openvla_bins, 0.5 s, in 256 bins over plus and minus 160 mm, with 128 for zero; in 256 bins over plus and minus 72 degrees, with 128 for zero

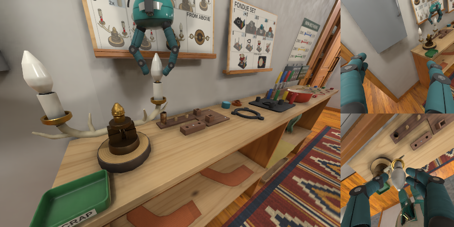R -37 -117 296, 0 91 42, 100 3 -7, 37, tips 0 -28 145, 12 26 147, -12 27 147. L -416 29 -269, -6 -22 97, 91 38 14, 126, tips 0 75 145, 12 -74 147, -12 -74 147. Base. Head -29 25. Camera 1069, 0 -91 -42

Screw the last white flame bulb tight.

128 128 127 128 33 84 74 128 128 128 128 128 128 128 128 128 128 128 128 128 128 128 255 128 128 128 128 128 128 128 128 128 128 128 128 128 128
